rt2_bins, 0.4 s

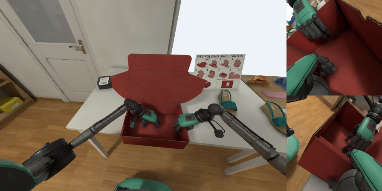R 408 -170 819, 1 1 -100, -3 100 1, 7, tips 15 37 123, 21 59 124, 4 59 125, -12 59 121, -28 59 109. L 428 11 797, 1 -1 -100, -12 99 -1, 54, tips 14 -13 124, 21 -82 125, 4 -83 125, -13 -83 121, -28 -85 109. Base. Head 7 39. Camera 112 11 1358, 72 10 -68, 12 -99 -1

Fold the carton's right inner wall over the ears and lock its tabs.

0 128 128 119 128 128 128 255 128 128 128 128 128 128 128 129 128 128 128 128 128 128 128 128 128 128 128 128 128 98 129 129 128 128 128 128 128 128 128 128 128 128 128 128 128 128 128 128 128 128
